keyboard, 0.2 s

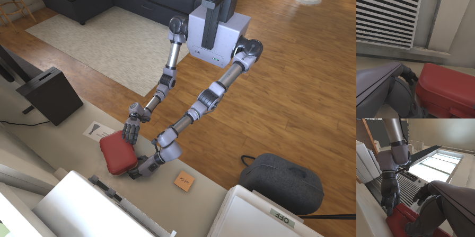R -207 834 399, -11 35 -93, 21 -90 -37, 52, tips 15 14 124, 24 80 125, 5 80 125, -14 81 122, -35 81 109. L -189 871 288, -69 67 28, 43 6 90, 65, tips 15 -7 125, 24 -88 126, 5 -86 126, -11 -40 66, -27 -38 60. Base. Camera 898, 3 84 55, 100 -3 0

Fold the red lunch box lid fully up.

R> a1 f1 s2 L> x3 thumb 0 -1 0 middle 0 2 0 ring 0 0 -1 little 0 0 -2
